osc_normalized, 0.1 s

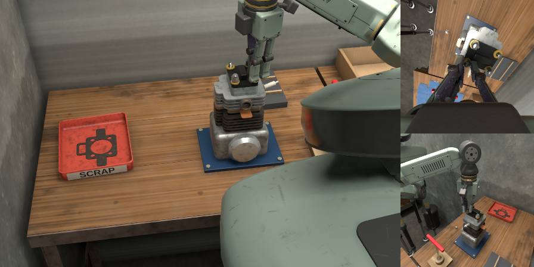R 688 -45 247, 0 0 -100, 97 23 0, 13. Base. Camera -133 288 846, 73 -19 -66, -26 -97 -2

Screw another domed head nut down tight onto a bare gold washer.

[0.000, 0.000, 0.000, 0.000, 0.000, 0.000, 0.61, 0.000, 0.000, 0.000]
